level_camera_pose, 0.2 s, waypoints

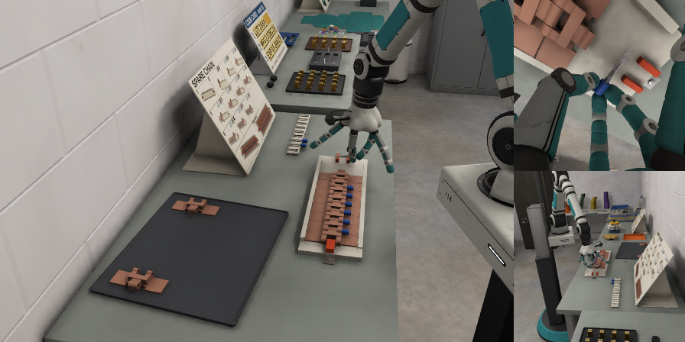R 256 648 1206, -8 100 1, 51 3 86, 10, tips 0 -13 147, 110 -36 132, 8 10 147, -7 10 147, -107 -35 134. Base. Camera 703, -1 50 87, 100 2 0
R564662551492600501551503586010t500500500i500500500m500500500r500500500l500500500 B500500500

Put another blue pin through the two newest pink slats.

R570662538494600501551502586000t500502498i501500499m498499499r502498499
